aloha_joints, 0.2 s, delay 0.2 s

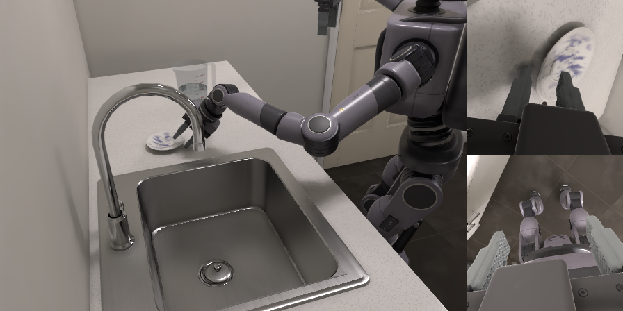R joints 114 7 -75 89 -65 107 -91, 342 3 1183, 0 0 -100, 0 -100 0, 94. L joints 50 54 -42 79 -134 60 -59, 620 468 938, 65 15 -74, 72 18 67, 32. Torso joints 391. Camera -22 1322 1549, 41 -74 -54, -88 -47 -3
[0.868, 0.946, -0.737, 1.374, -2.347, 1.052, -1.032, 0.34, 1.994, 0.125, -1.303, 1.557, -1.135, 1.872, -1.585, 1.00, 0.391]

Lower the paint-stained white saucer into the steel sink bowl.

[0.906, 0.897, -0.747, 1.276, -2.348, 1.026, -1.084, 0.34, 1.994, 0.124, -1.304, 1.553, -1.136, 1.872, -1.587, 1.00, 0.391]
